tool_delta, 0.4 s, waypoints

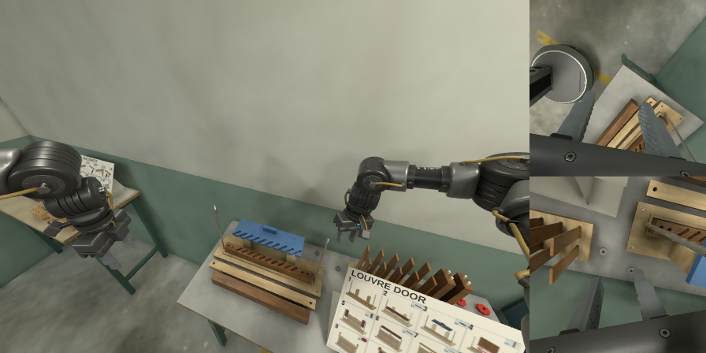R 297 554 407, 0 100 0, -100 0 -8, 36. L -392 451 282, 0 100 0, -2 0 100, 52. Base. Camera 836, 0 56 83, 100 0 0

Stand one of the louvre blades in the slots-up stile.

R547409528500500549500 L500500500500500500500 B500500500
